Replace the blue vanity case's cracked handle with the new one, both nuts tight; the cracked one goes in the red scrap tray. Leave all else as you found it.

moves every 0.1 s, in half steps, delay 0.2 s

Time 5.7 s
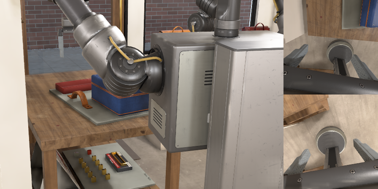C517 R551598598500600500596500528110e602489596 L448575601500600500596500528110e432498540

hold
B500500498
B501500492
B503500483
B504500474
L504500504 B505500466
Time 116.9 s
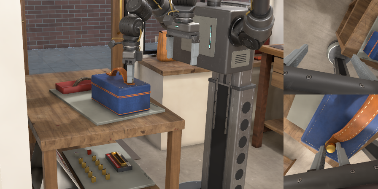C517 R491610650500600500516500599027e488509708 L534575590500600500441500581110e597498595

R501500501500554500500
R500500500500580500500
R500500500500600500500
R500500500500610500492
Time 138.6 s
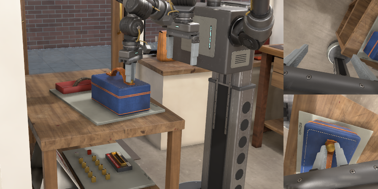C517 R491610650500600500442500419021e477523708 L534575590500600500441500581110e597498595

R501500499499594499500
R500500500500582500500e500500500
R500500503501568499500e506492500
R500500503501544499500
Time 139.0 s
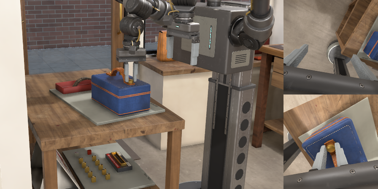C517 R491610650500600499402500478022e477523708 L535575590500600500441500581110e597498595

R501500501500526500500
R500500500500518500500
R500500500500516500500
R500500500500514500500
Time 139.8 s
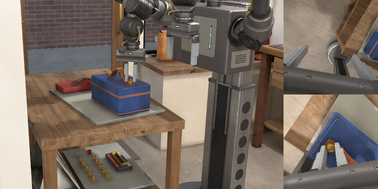C517 R491610650500600500401500516021e477524708 L534575590500600500441500581110e597498596

hold
R501500501500500500510
R501500501500500500506
hold
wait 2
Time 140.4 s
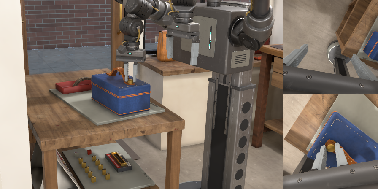C517 R491610650500600500402500518022e477524708 L534575590500600500441500581110e597498596

hold
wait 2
R500488500500488500500
R500466500500466500500
R498450504500440500500
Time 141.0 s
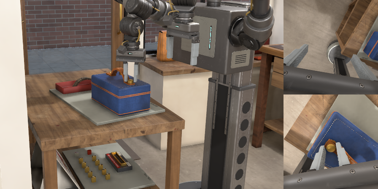C517 R491610650500600500401500517027e477524708 L534575590500600500441500581110e597498596

R497446514500414500500e516442526
R494456525500398500500e510444534
R490474536500390500500e502454540
R487488542500386500500e494464541
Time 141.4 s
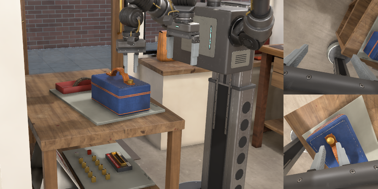C517 R491600652500600500406500467027e479516711 L535575590500600500441500581110e597498595

R487496545500386500500e493468542
R489500546500384500500e493470542
R489500546500384500500e494472541
R489498546500386500500e496474539
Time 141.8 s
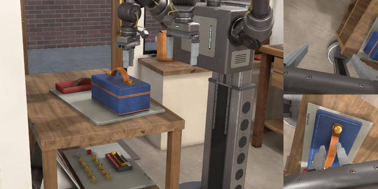C517 R488597660500600500452500412027e479507719 L534575590500600500441500581110e597498595

R487498548500386500500e499474540
R486500546500386500500e500476538
R486502546500384500500e500478535
R489504546500384500500e500480535
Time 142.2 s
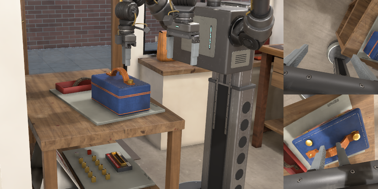C517 R485597671500600500544500410027e478501728 L534575590500600500441500581110e597498595

R489508546500384500500e492488535
R489512544500390500500e479504533
R489520538500398500500e475512526
R490526534500412500500e468522522
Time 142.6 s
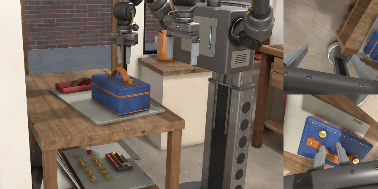C517 R483599681500600500597500475027e477497736 L535574590500600500441500581110e597498595

R492524524500436500500e473522515
R498516513500462500500e486514505
R500508506
hold
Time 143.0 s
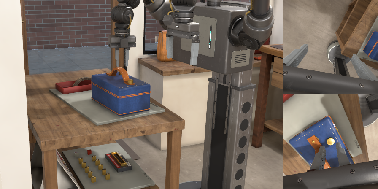C517 R481604687501600500595500531027e471501741 L534575590500600500441500581110e597498595

hold
R500500500500500500500
R500506500500500500504
R500518500
R500526500
